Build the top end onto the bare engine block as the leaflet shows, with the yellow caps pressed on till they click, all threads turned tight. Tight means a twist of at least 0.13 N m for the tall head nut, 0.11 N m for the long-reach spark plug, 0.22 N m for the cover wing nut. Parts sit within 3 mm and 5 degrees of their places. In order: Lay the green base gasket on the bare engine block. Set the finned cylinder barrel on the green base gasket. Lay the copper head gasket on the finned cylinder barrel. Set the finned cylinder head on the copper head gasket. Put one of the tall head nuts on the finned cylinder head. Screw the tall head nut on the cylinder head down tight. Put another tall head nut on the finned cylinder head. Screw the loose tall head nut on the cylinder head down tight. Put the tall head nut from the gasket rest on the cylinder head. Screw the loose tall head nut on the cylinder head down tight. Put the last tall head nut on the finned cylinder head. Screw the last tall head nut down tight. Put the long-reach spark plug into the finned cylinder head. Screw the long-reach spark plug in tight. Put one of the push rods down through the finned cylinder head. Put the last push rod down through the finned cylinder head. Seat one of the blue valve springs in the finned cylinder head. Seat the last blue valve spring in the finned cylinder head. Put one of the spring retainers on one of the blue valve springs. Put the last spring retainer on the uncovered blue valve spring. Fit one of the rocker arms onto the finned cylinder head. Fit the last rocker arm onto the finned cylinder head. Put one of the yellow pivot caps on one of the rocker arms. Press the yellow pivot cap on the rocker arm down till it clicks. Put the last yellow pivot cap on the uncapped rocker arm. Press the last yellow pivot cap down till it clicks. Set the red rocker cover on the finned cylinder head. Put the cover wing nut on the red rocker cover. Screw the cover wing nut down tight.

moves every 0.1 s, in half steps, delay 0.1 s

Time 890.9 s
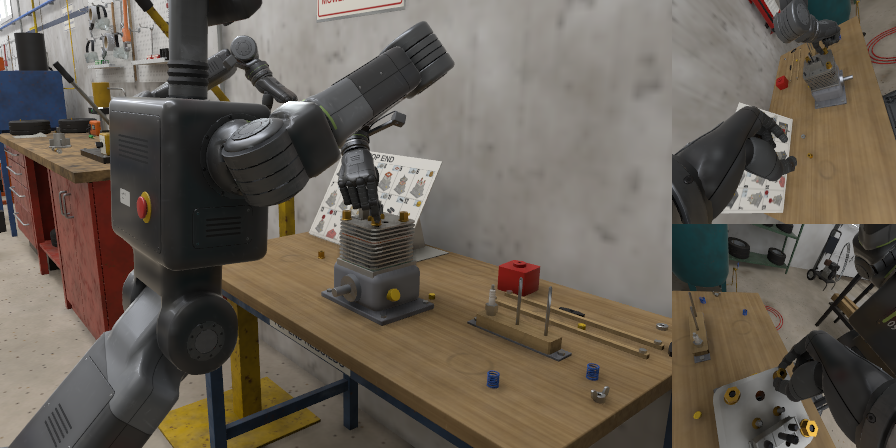C514 R519563531526597496486499401005t514532624i516559625m507544570r490541563l479540557e533490493 L464528619500600500408500540014t516473624i515432625m506456574r490459566l478461560e379516610

Rt502508498i501494498m500500497r500500497l500500498
Rt501505499i500496499m500500497
Ri500497499r499501499
Rt501505499m500500501 L500498497
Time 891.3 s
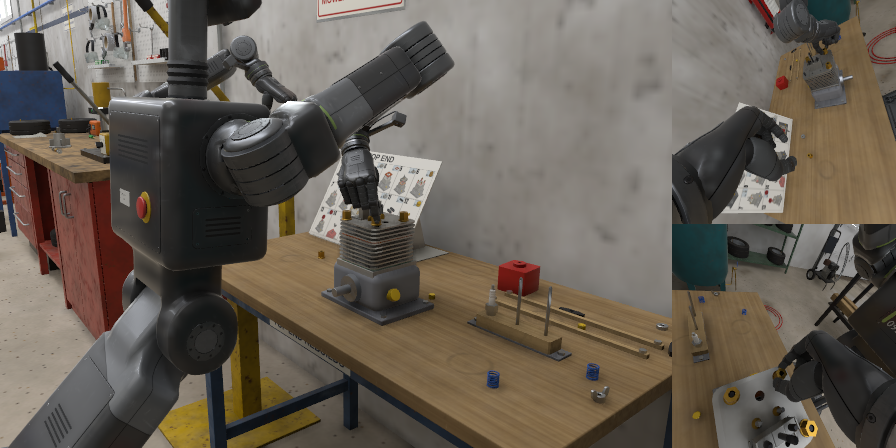C514 R519563531525597496486499401005t514531624i516560625m507544566r490541559l479540554e533490493 L463528619500600500408500540014t516473624i515432625m506456574r490459566l478461560e379516610

Rt501504499r500500501
R500498497t500502500i500499500m500500501
R500496497500498500500t500499500i501500500m500500499r501500500
R498496496500466500500t500499500i500501500r500500499
R498498496500424500500t500498500i500502500e487476498
R499498494500396500500t500498500i499502500
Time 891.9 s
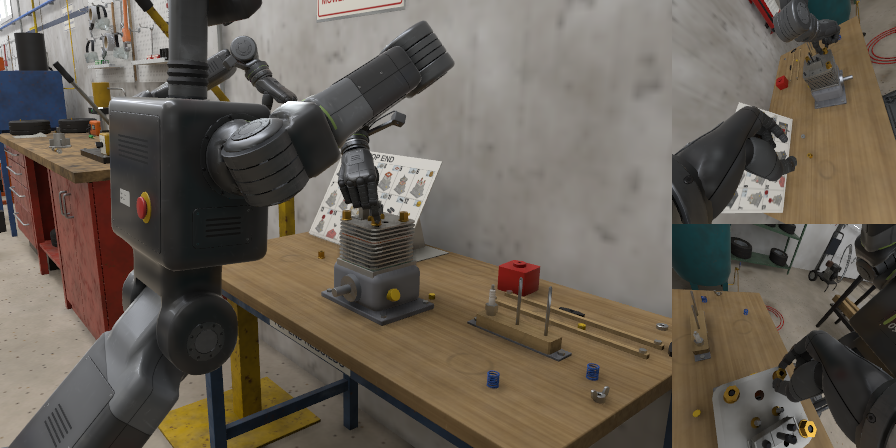C514 R519563531525597498494499400007t514530625i516561626m507544566r491541559l479540553e532489493 L464528619500600500408500540014t516473624i515432625m506456574r490459566l478461560e379517610

R500496493502390501500t500495500i499505500
R502496491502390501500t500497500i499505500m500500502r500500502l500499502
R504498491500392500500m499501504l500498503
R505498494501392498500t501500500i500501500m499500504r500498504l501498503e527480438
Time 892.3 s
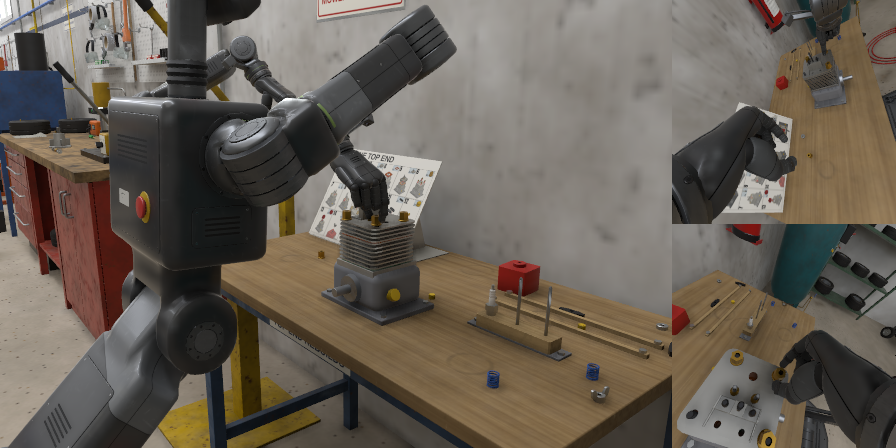C514 R519563531519597516564500423014t514526625i515566626m507544566r490541559l479540554e533484487 L463528619500600500408500540014t516473624i515432625m506456574r490459566l478461560e379516610

R506498495500390500500m500501504r500498503l500500502e534484421
R505498496500390500500m500500502r500499503l501500502e542494404
R507498498500390500500t500503500i500497500m500500504r500501504l500501503
R507498498500392500500t500506500i500493500
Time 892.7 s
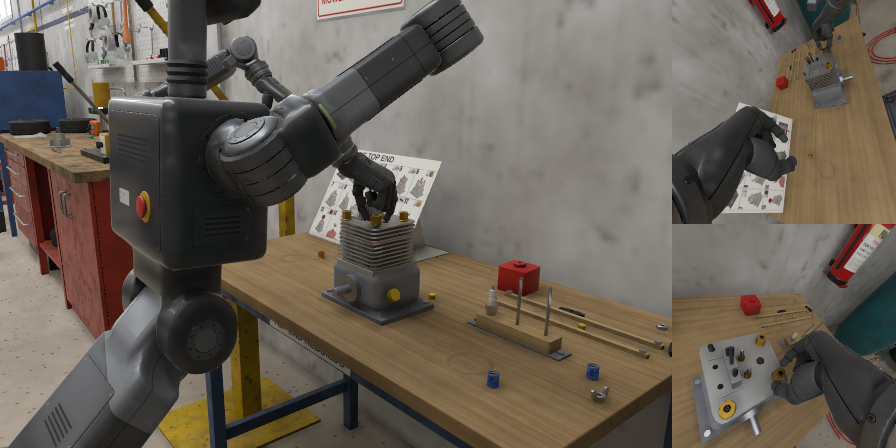C514 R519563531502597525599500489015t515526625i515568626m506544571r490539563l479539557e540481471 L463528619500600500408500540014t516473624i515432625m506456574r490459566l478461560e379516610

R507498498500392500500t500506500e542532367
R504500498503426500500t500504499i500495499m500500501
R503500500503470500500t500508497i501491497m500500499r500500498l500500499
R498502499500532500500t500502500i501498500m500500501r499500500l501500500
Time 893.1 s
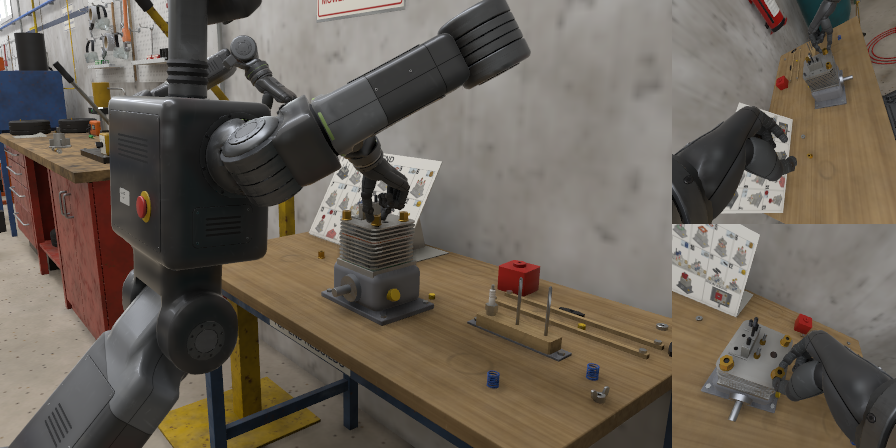C514 R520563530486597521583500555006t515532625i515562626m506544574r491540566l479539560e549486447 L464528619500600500408500540014t516473624i515432625m506456574r490459566l478461560e379516610

R496500499499584502500t500502500i501496499e469472609
R493500500500616500500t501508498i501491497m500500499r500500499l500500499
R493498500500624500500t502513496i502485495m500500497r500500497l500500497e444482645
R493498500500626500500t503510497i502489497
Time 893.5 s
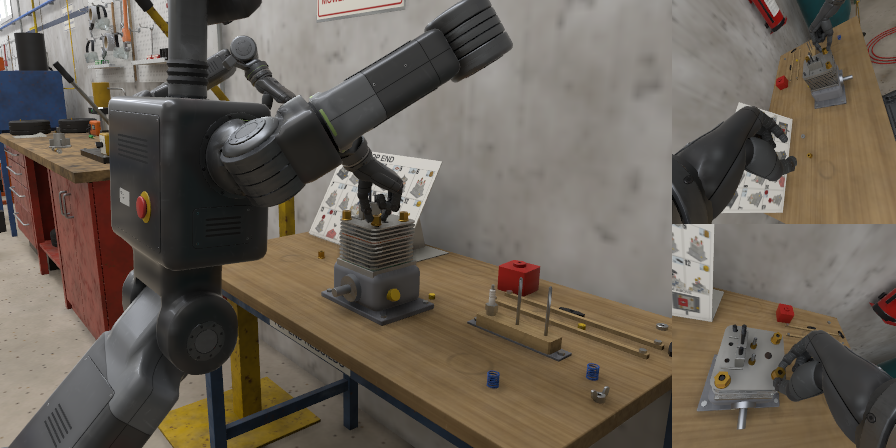C514 R520563531496597525599501514005t514532624i516561625m506544574r490540566l479539559e544483463 L463528619500600500408500540014t516473624i515432625m506456574r490459566l478461560e379516610

R494498501500626500500i501490497m500500497r500500497l501500497e449508609
R496498502498626499500t503508498i501491497m500500497r500500497
R496498505498624499500t503507498i500493498m500500497l501501498
R498498506500624500500t503506498i501494498m500500497r500500497l500500498
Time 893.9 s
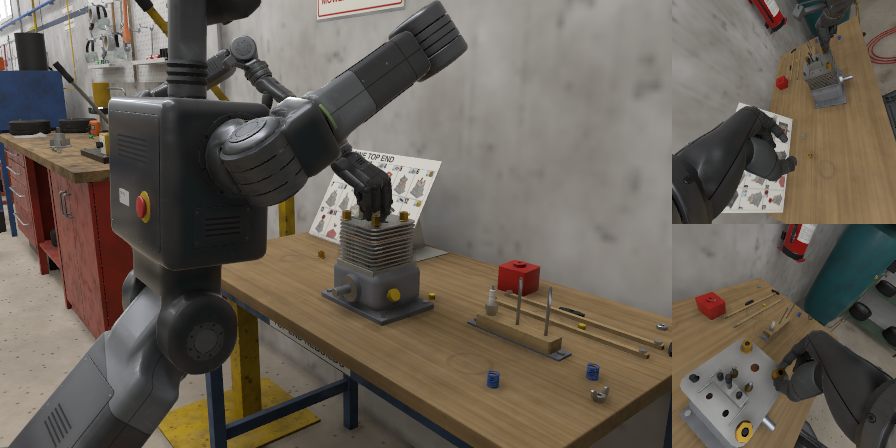C514 R519564531516597519575500433005t514533624i515560625m506544570r490540562l479539556e535484485 L463528619500600500408500540014t516473624i515432625m506456574r490459566l478461560e379516610

R498498506500626500500m500500497l500501498e487526538
R501498506500626500500t503505499m500500497r500501498
R502498507500622500500t503508498i501491497m500500497l500501499
R502498504500586500500t504512497i502486496r500501499l500501499
